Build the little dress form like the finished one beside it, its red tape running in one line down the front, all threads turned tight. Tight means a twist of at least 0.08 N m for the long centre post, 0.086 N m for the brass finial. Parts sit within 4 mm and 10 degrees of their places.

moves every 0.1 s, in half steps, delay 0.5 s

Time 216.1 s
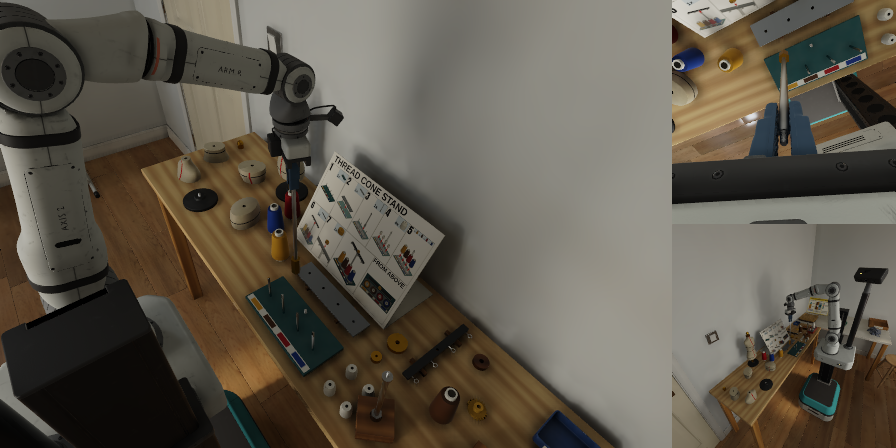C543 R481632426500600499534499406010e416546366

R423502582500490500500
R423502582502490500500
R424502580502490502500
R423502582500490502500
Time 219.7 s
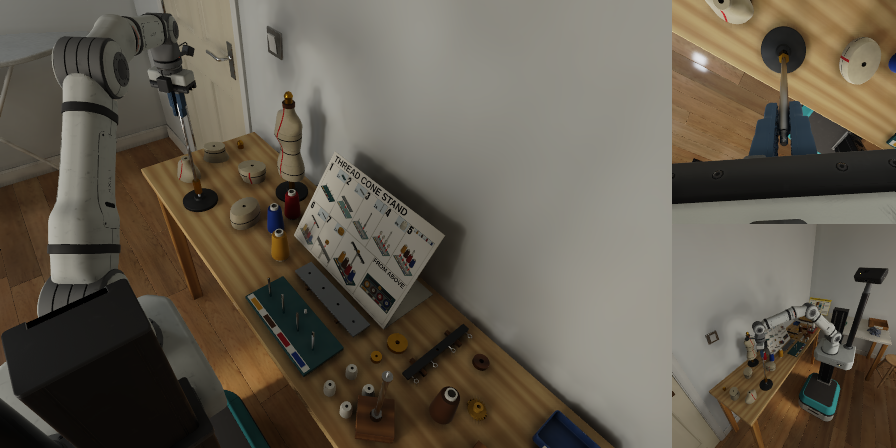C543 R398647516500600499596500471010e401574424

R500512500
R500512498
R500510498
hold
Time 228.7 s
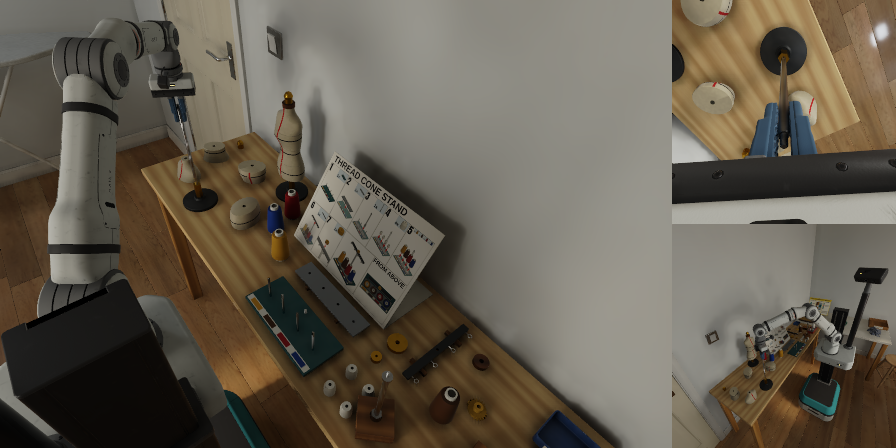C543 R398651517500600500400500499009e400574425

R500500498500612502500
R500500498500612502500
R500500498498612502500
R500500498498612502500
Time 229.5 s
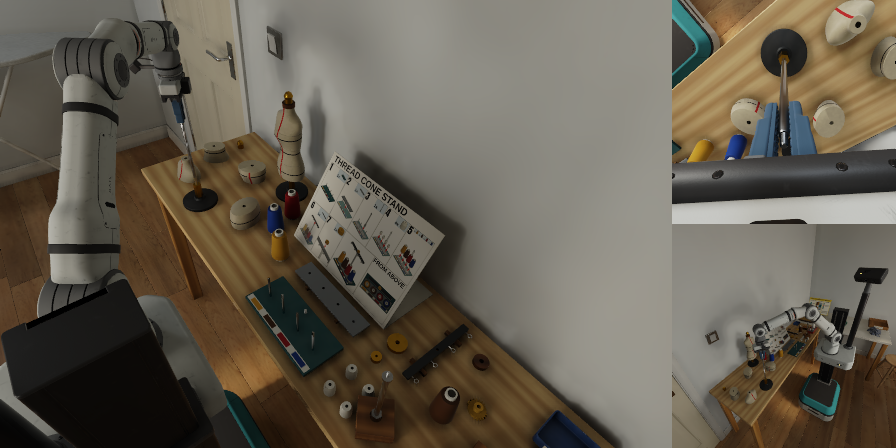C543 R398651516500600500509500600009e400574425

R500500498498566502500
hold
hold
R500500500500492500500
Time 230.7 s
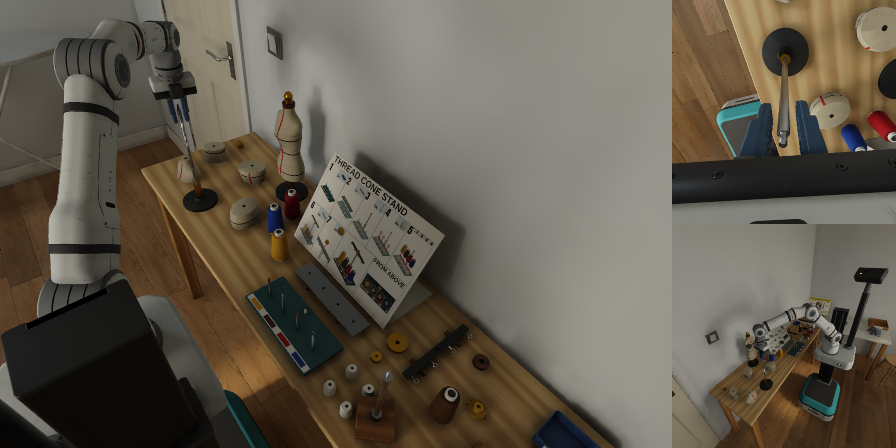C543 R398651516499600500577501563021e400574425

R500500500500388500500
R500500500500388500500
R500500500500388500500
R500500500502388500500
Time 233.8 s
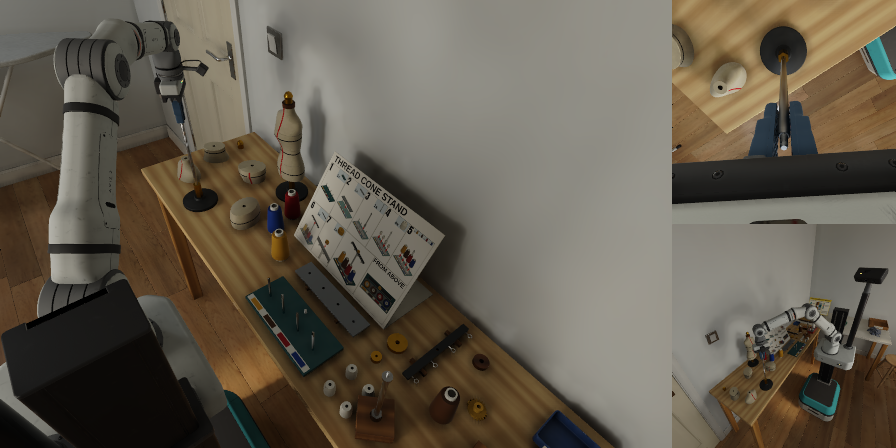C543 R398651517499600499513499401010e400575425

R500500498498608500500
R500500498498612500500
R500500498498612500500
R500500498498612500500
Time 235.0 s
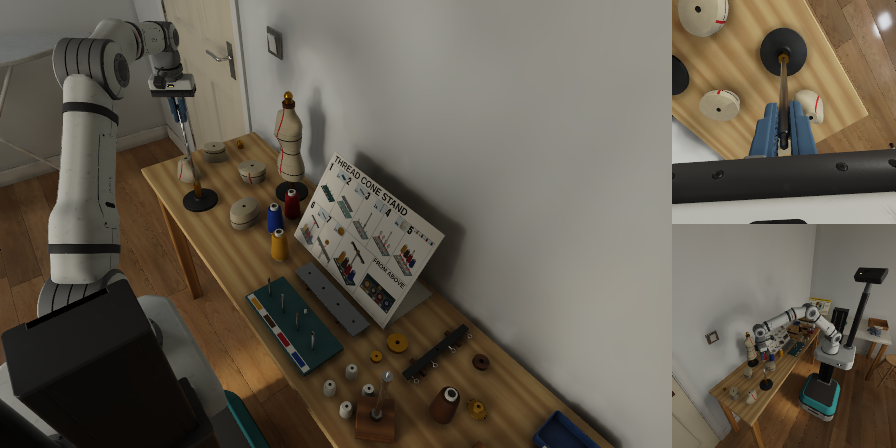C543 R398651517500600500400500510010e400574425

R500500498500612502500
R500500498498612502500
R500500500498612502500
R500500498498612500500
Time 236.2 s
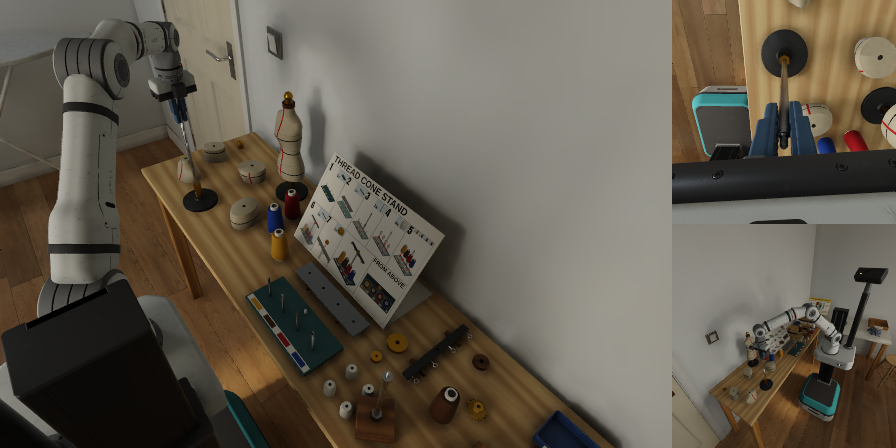C543 R398652517500600500586500552010e400574425

R500498498500452500500
R500498498500412500500
R500500500502392500500
R500500500502388500500
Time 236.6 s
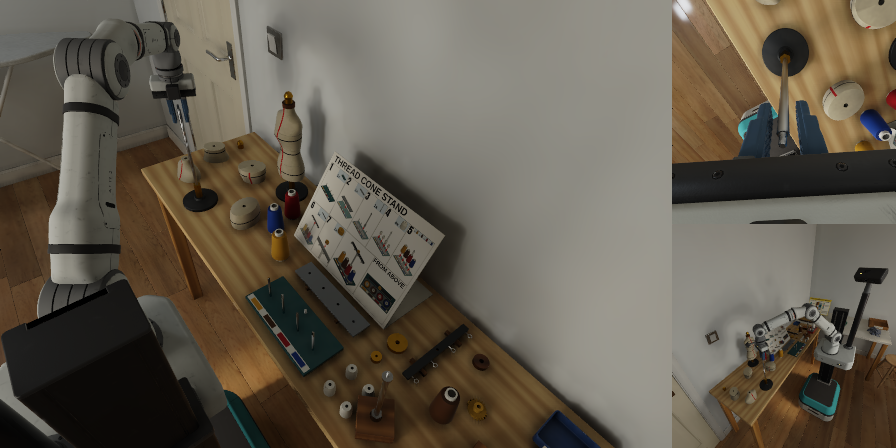C543 R398652516499600499597501524022e400575425

R500500500502388500500
R500500500502388500500
R500500500500388500500
R500498500500388500500
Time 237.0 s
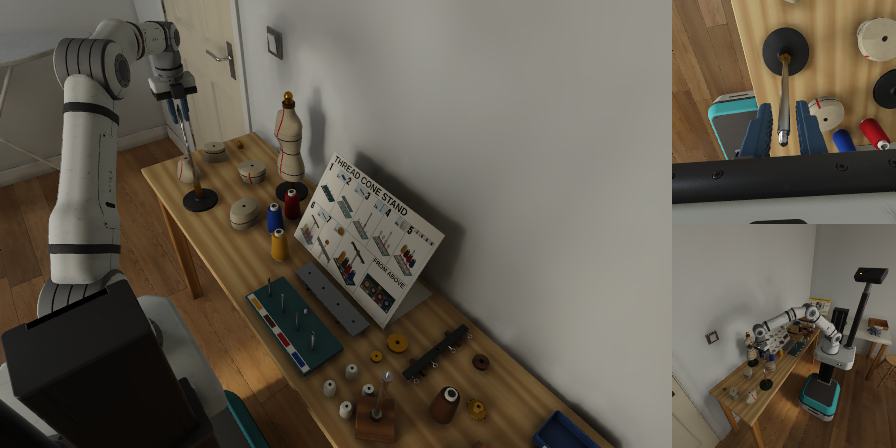C543 R398652516499600499570501571022e400574425

R500500500502390500500
R500500500502390500500
R500498498500388500500
R500500500500388500500
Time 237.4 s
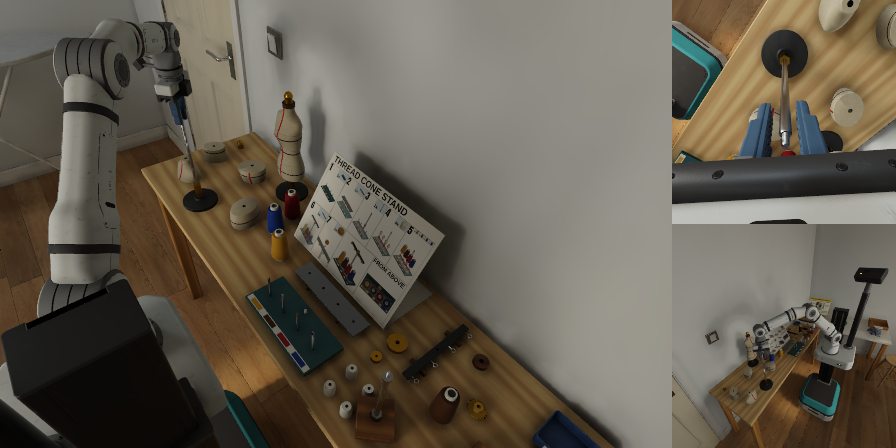C543 R398652516499600499494501600022e400574425

R500500500502388500500
R500500500502388500500
R502498500502388500500
R500500500500388500500
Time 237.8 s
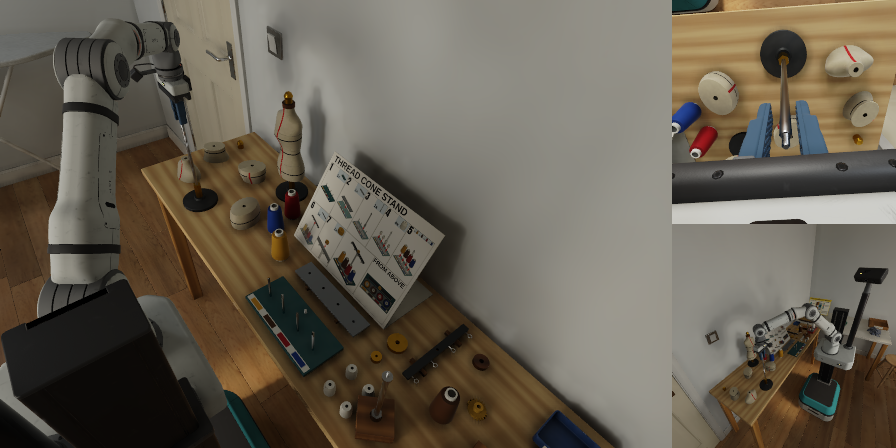C543 R398651516499600499423500563022e400574425

R500500500500388500500
R500500500502388500500
R500498500502388500500
R500498498502390500500
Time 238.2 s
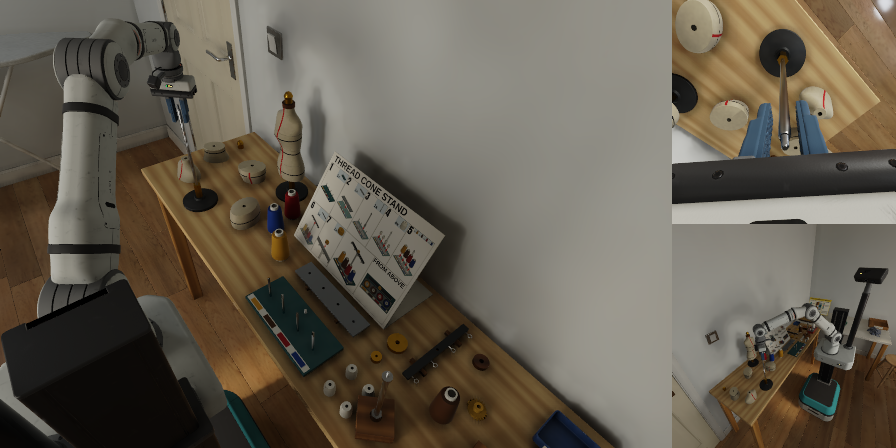C543 R398651516499600500401499485022e400574425

R500500498502390500500
R500500500502388500500
R500500500502388500500
R500500500500396500500
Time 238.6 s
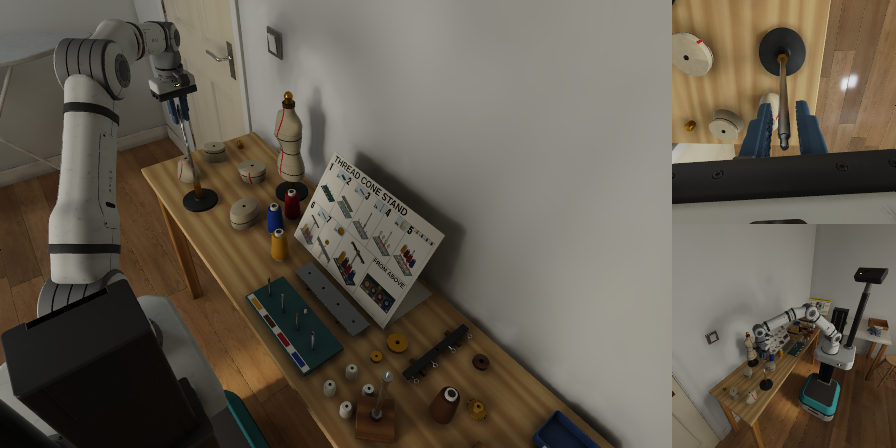C543 R398651516499600499445499417022e400575425

R500500500500434498500
hold
hold
R502498498500500502478
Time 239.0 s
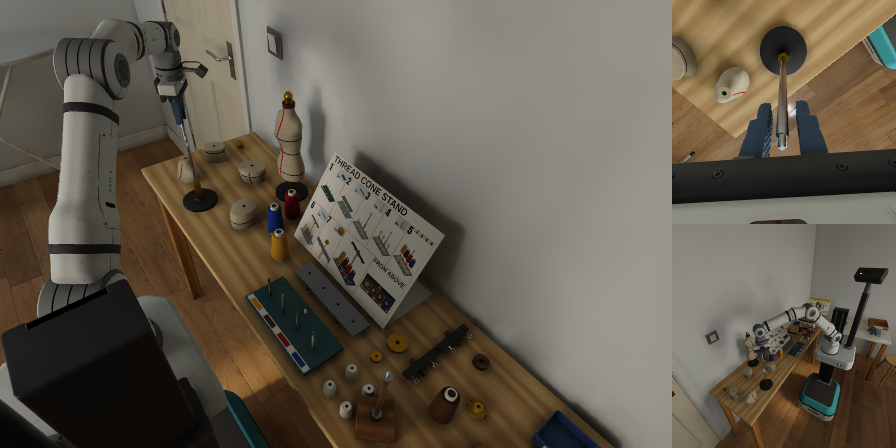C543 R398652516499600499524500403022e400574425

hold
R500500500
hold
hold
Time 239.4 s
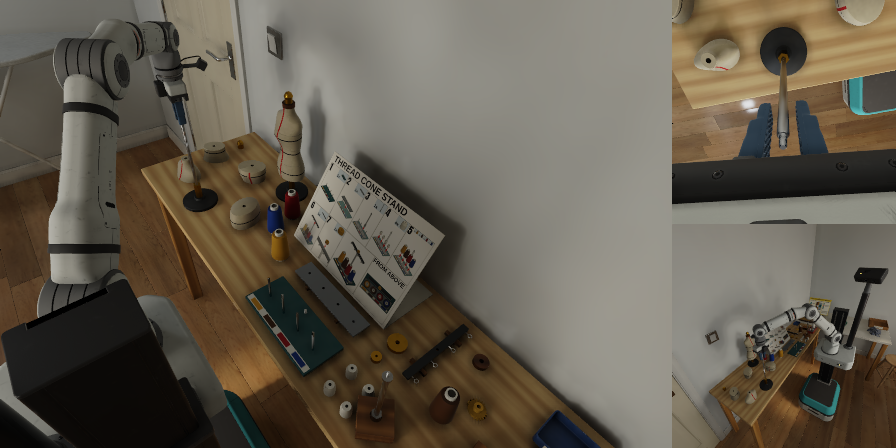C543 R398652516500600499551499414022e400575425

hold
R500500498500508500500
R500500498500546500500
R500500498500584500500
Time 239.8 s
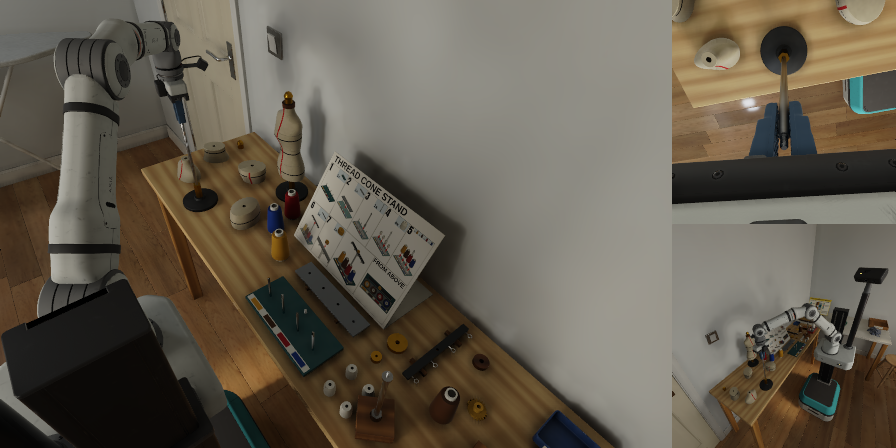C543 R398651516499600499551500414009e400575425

R500500498500604500500
R500500500498608500500
R500500500498608500500
R500500498498608500500
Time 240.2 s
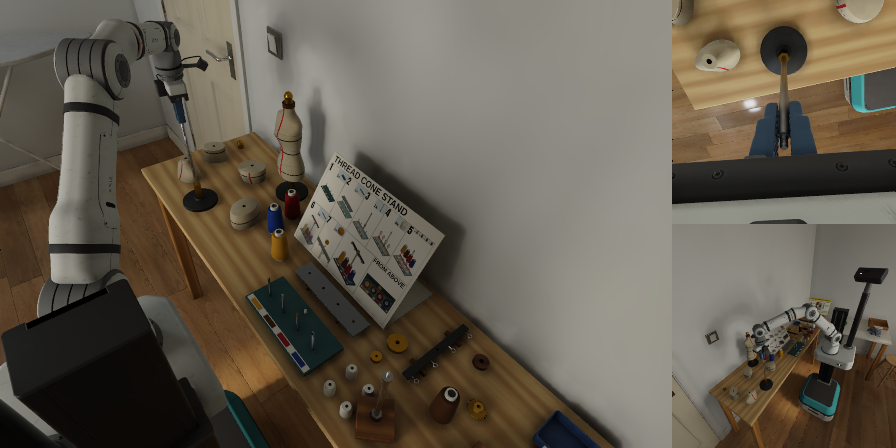C543 R398651516499600499538500408009e400575425

R500500498498608500500
R500500498496608499500
R500500498496608499500
R500500498498608502500
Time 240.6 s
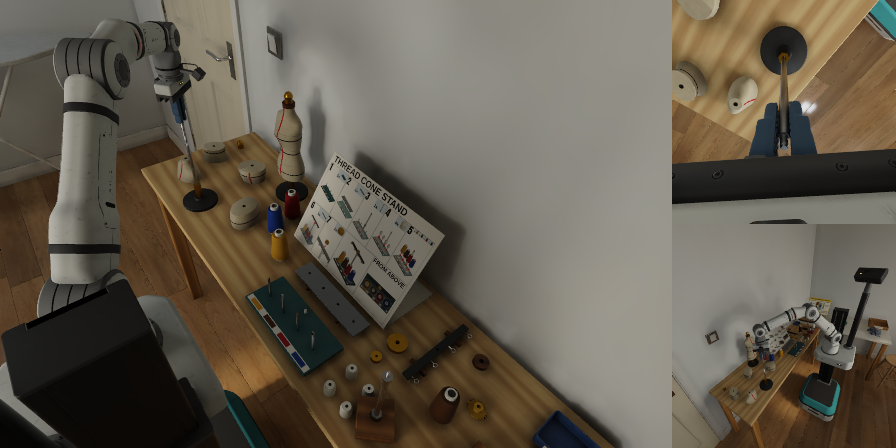C543 R398652517499600500462500408009e400574425

R500500498498608502500
R500500498498610502500
R500500498498610502500
R500500498498608502500
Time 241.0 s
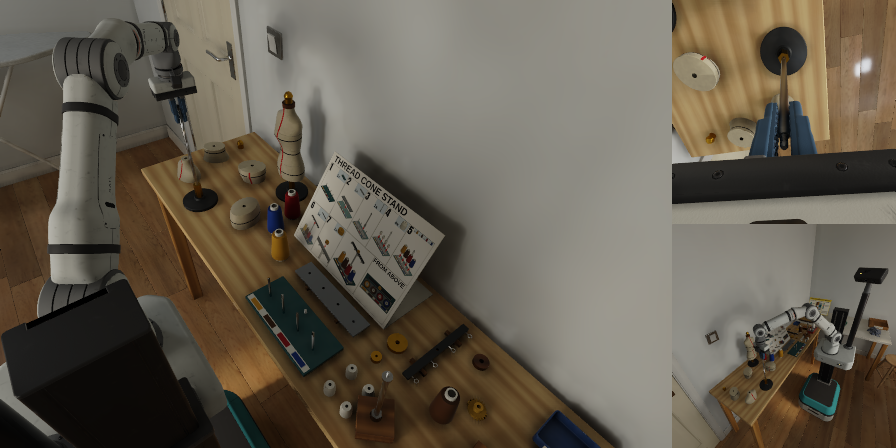C543 R398652517500600500407500464009e400574425

R500500498498608502500
R500500498498608502500
R500500498500608502500
R502500498500606502500
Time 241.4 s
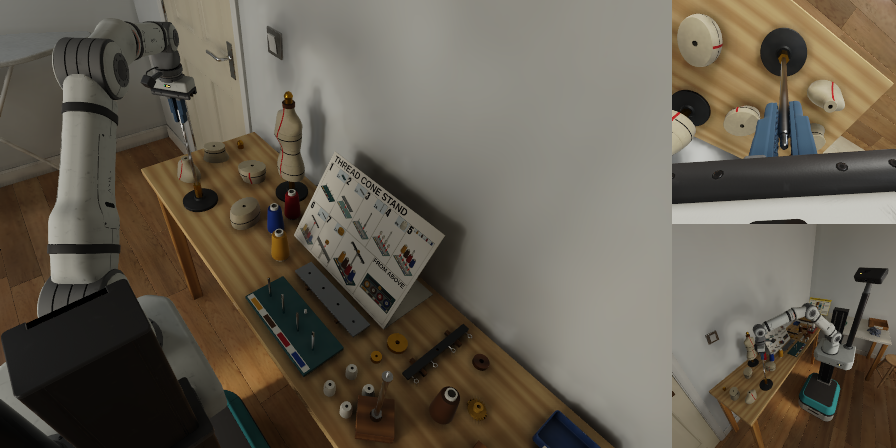C543 R398652516500600500410500543009e400574425

R502500498498596502500
R500500500498582502500
R498500500500576500500
R500500500498576500500
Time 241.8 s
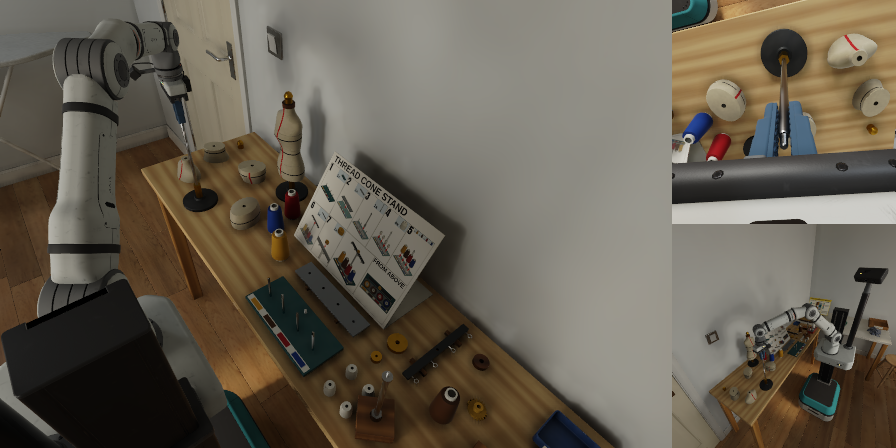C543 R398652516500600500468500595009e400574425

R500500500498576500500
R500502498498570500500
R500502498498544500500
hold
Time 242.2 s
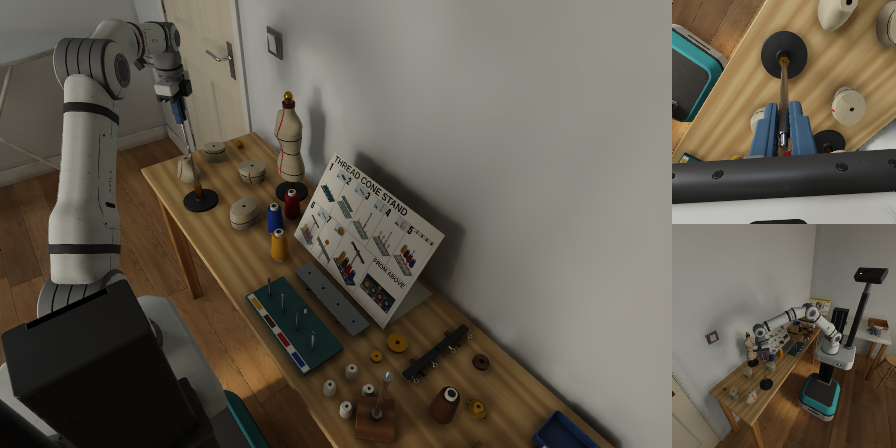C543 R398652516499600500531500595010e400574425

hold
hold
R500500498498500500516
hold
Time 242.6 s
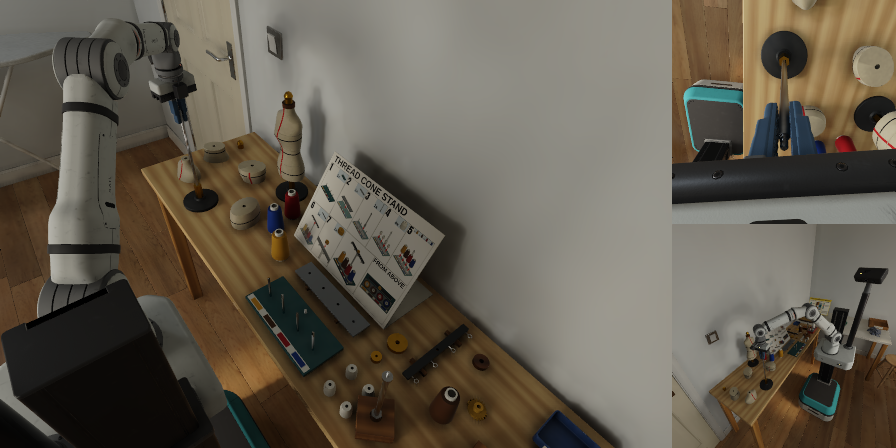C543 R398652516500600500571500571010e400574425

hold
R500500500
hold
hold
R500492500
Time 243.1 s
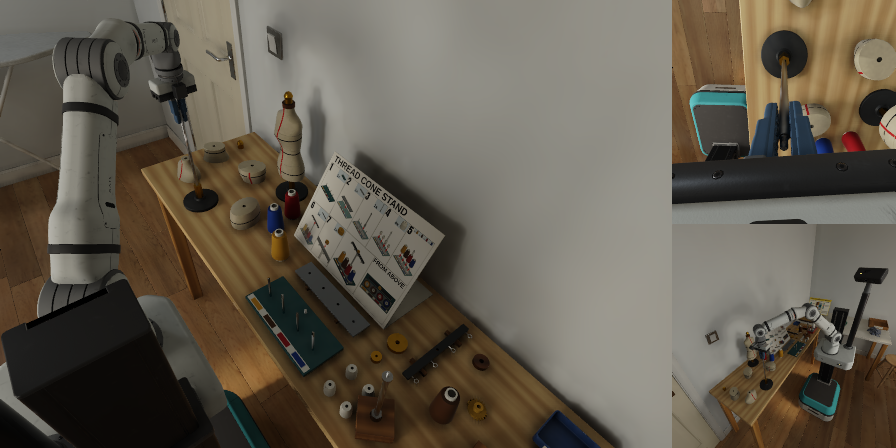C543 R398652516500600500572500570014e400574425

R500476500
R500454500
R500428500
R503420496500500502538
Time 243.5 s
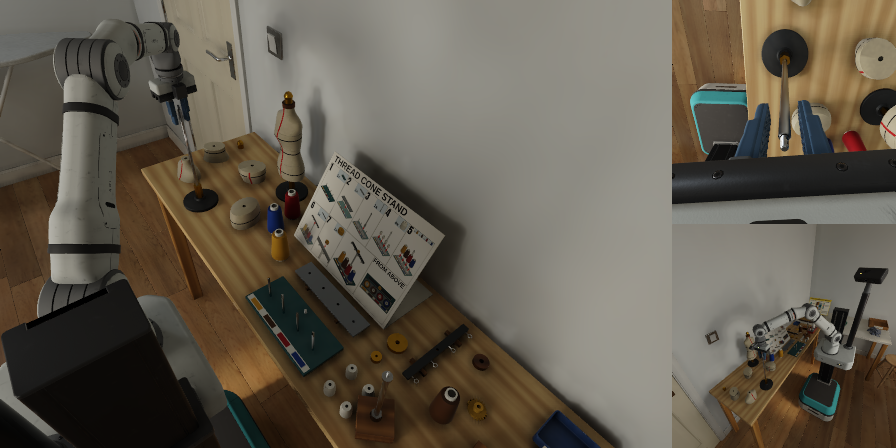C543 R398652516500600499572501570026e400575425

R507430493502500502500
R521446483504502503500
R537462467505506505500
R554474449505506507500
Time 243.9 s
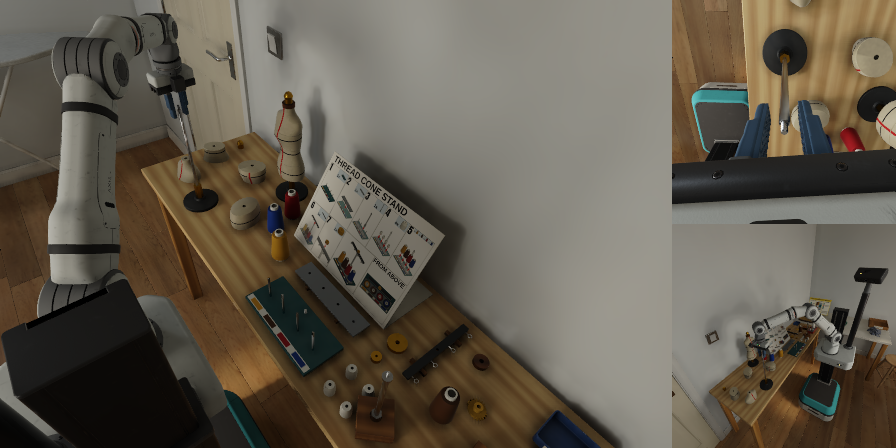C543 R398643516500600499572501570026e400573424

R568486435505506507500
R577496428505506505500
R579502427507506505500
R577508426505506505500
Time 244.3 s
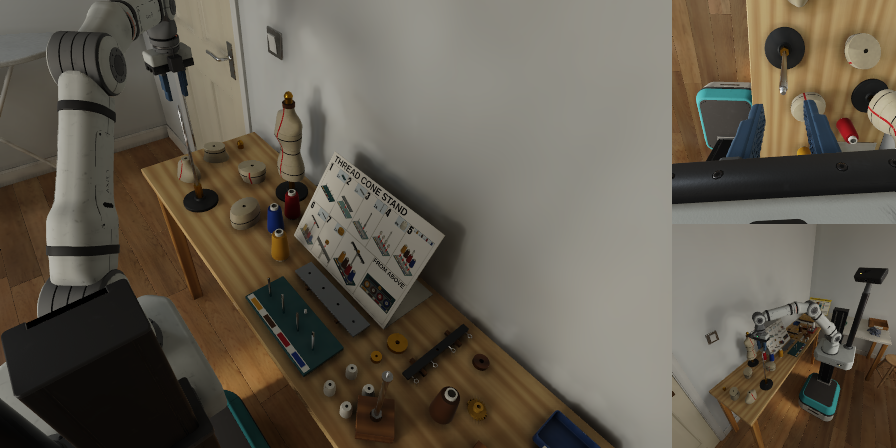C543 R402630513497600502573501568045e403568418

R577512428505506505500
R577516428506506503500
R577520428506504503500
R575522428505504505500
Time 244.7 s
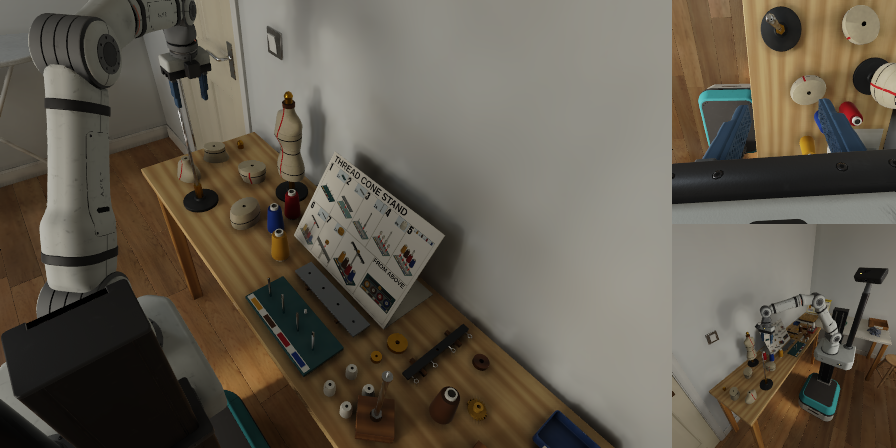C543 R418629498493599507576501565064e409557402

R575524430505504505500
R575524430505502505500
R575526430506502503500
R575528430506504503500
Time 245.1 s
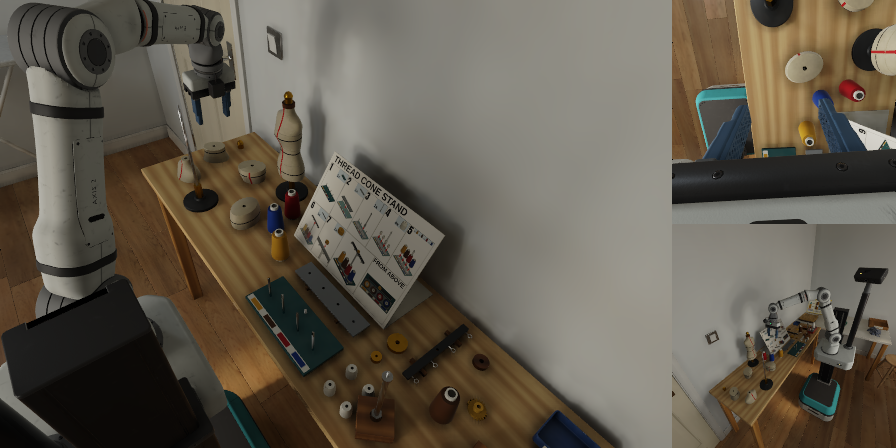C543 R434632482490599512578501562064e414551389

R575530430505504505500
R575532430505502505500
R575534432508502503500
R573534432508502503500
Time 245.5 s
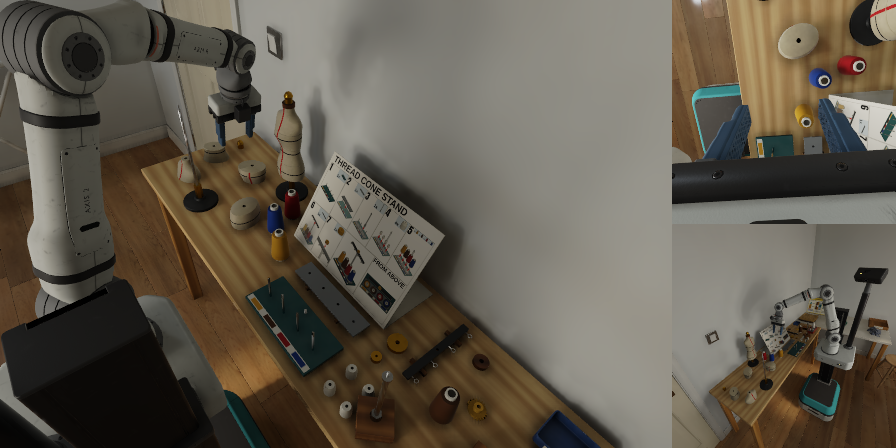C543 R451638467486598517580501561064e417549380

R573534432505502505500
R575538432505502505500
R574540434505502505500
R572540434506502503500
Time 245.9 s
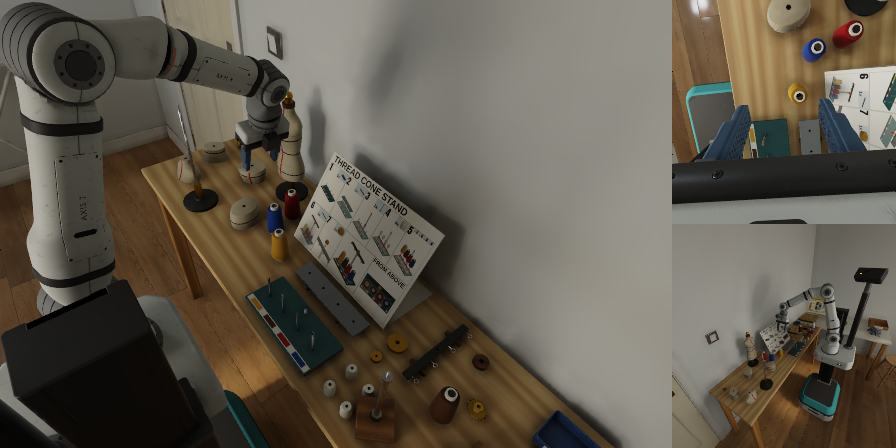C543 R467645452483596522581501559064e422548375

R572540434508502503500
R572542434507502505500
R572542434507500505500
R572544436505500505500
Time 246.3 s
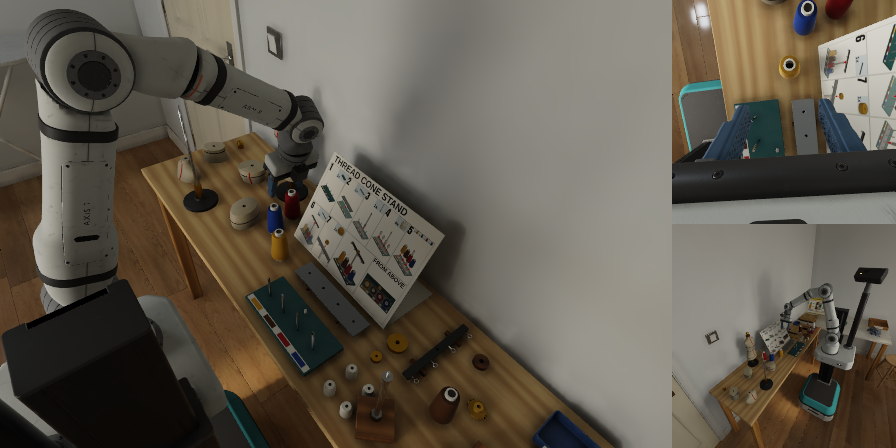C543 R483653437479594527582501558064e430550373

R570546437505502505500
R570548437508502503500
R570548435508502503500
R570548437507500505500
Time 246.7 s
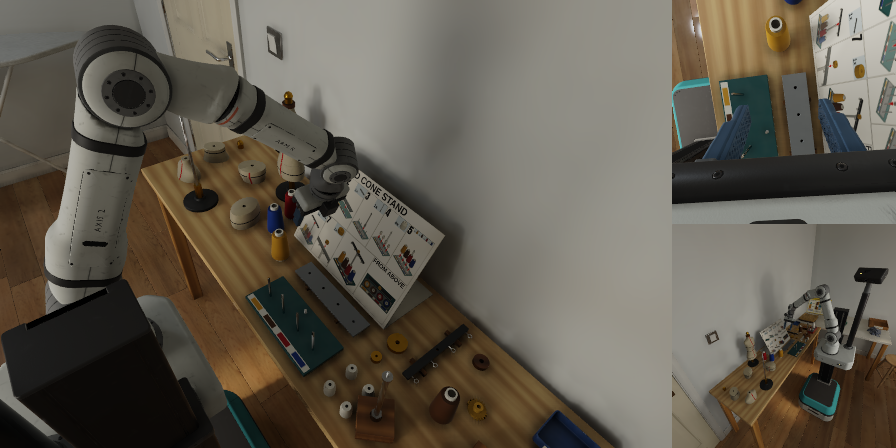C543 R498662423476591533582501557064e443554372

R570552439507500505500
R570554439507500505500
R568554439509502505500
R567556441509502505500
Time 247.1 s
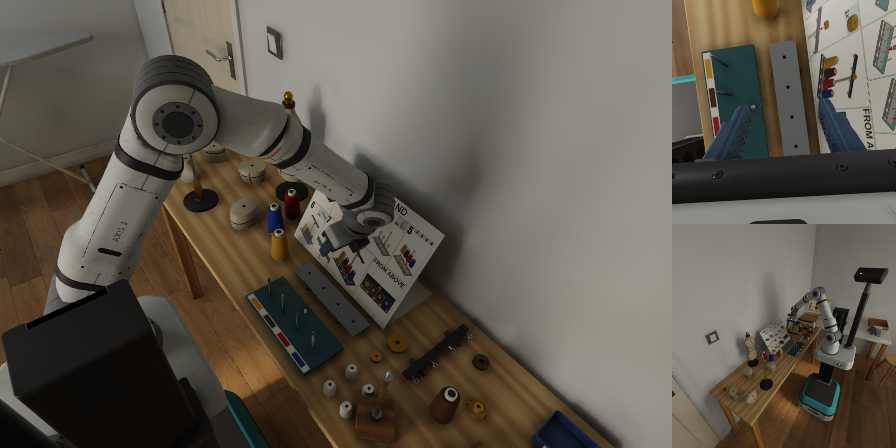C543 R513672409473588539583501556064e458562368

R567558443507500505500
R564562447507500505500
R564564449509500505500
R562568450511502506500
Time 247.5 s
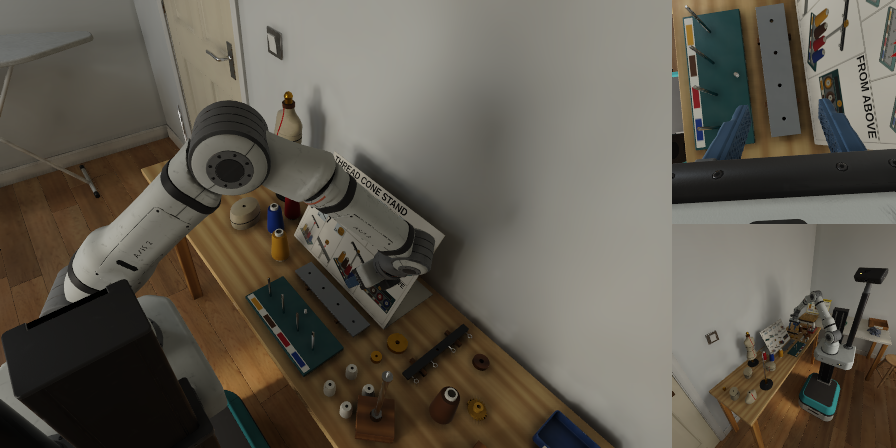C543 R528683395469584544583501556064e475575362

R559572454511502508500
R550572465511502508500
R537568479509502505500
R521554493508500503500
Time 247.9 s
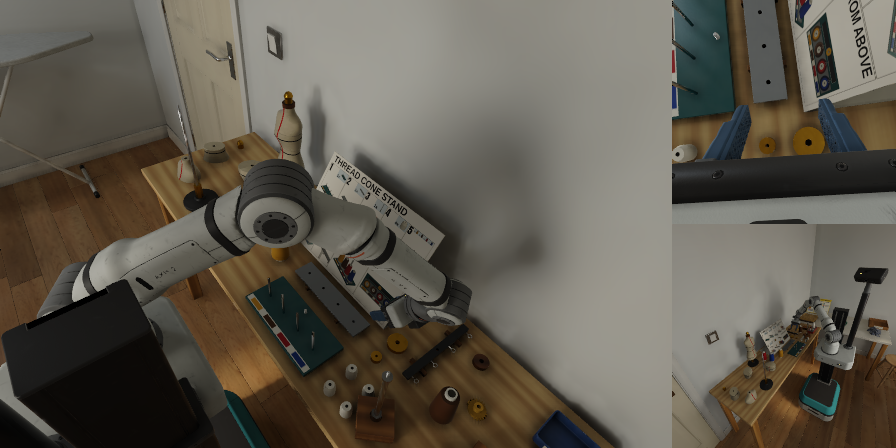C543 R543697384465579550583501556064e489593354

R506536503506500503500
R499520506
hold
R500500502
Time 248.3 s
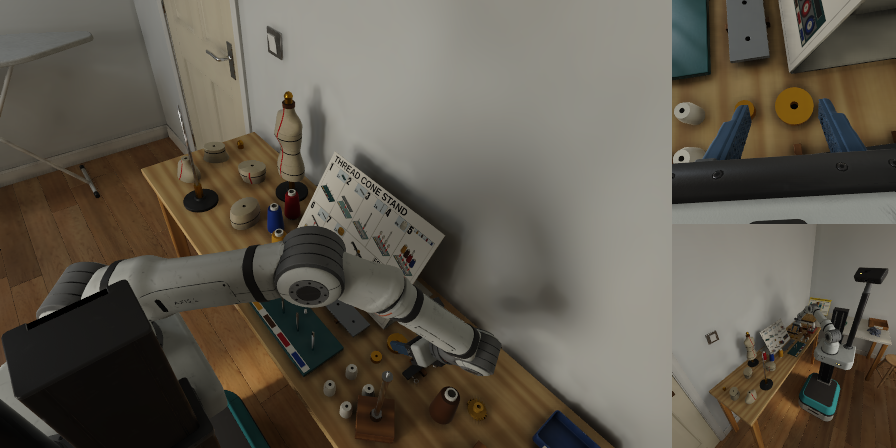C543 R553712376461573556583501555064e499616348

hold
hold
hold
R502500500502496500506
